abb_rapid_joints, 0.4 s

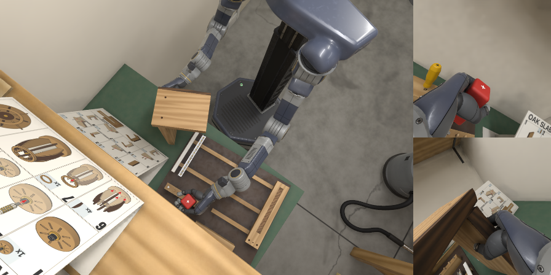R joints 41 14 -73 109 -24 -45 113, 548 -21 1067, 62 72 -32, 76 -65 3, 22, tips 15 25 125, 21 62 125, 5 62 126, -13 61 122, -28 60 109. L joints 30 36 -13 72 51 -38 39, 712 309 1088, 67 -70 -25, -72 -69 0, 11, tips 16 -27 122, 21 -59 124, 5 -48 123, -12 -53 121, -27 -70 109. Torso joints 656. Base. Camera 632 376 2103, -14 -20 -97, -82 57 0
T_ROB_R: MoveAbsJ [40.8,13.6,-72.9,109.4,-23.8,-44.7,112.5], vmax, fine, tool0;
T_ROB_R: g_MoveTo 21.9;
T_ROB_R: Set_thumb [15.5,25.1,124.6];
T_ROB_R: Set_index [21.1,62.0,125.5];
T_ROB_R: Set_middle [4.6,62.1,125.5];
T_ROB_R: Set_ring [-13.0,61.4,122.3];
T_ROB_R: Set_little [-27.9,60.0,108.8];
T_ROB_L: MoveAbsJ [30.2,36.0,-12.8,71.7,51.2,-37.9,38.7], vmax, fine, tool0;
T_ROB_L: g_MoveTo 11.3;
T_ROB_L: Set_thumb [15.7,-27.2,122.5];
T_ROB_L: Set_index [21.2,-59.0,123.5];
T_ROB_L: Set_middle [4.6,-48.0,122.5];
T_ROB_L: Set_ring [-12.0,-52.7,120.7];
T_ROB_L: Set_little [-27.0,-70.1,108.9];
Set_torso [655.9];
Set_base [0.0,0.0,0.0];

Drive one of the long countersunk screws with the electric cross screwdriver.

T_ROB_R: MoveAbsJ [40.8,13.7,-72.9,109.8,-23.2,-45.4,112.4], vmax, fine, tool0;
T_ROB_R: g_MoveTo 6.7;
T_ROB_R: Set_thumb [22.4,64.1,107.6];
T_ROB_R: Set_index [20.1,43.0,118.3];
T_ROB_R: Set_middle [4.1,53.9,121.7];
T_ROB_R: Set_ring [-12.6,56.6,121.0];
T_ROB_R: Set_little [-27.6,56.9,108.0];
T_ROB_L: MoveAbsJ [30.2,36.0,-12.7,72.1,50.9,-38.3,39.2], vmax, fine, tool0;
T_ROB_L: g_MoveTo 0.0;
T_ROB_L: Set_thumb [15.8,-49.7,116.6];
T_ROB_L: Set_index [20.7,-50.8,121.3];
T_ROB_L: Set_middle [4.7,-47.1,122.1];
T_ROB_L: Set_ring [-11.6,-49.5,119.4];
T_ROB_L: Set_little [-26.9,-67.2,108.8];
Set_base [0.1,0.0,0.0];
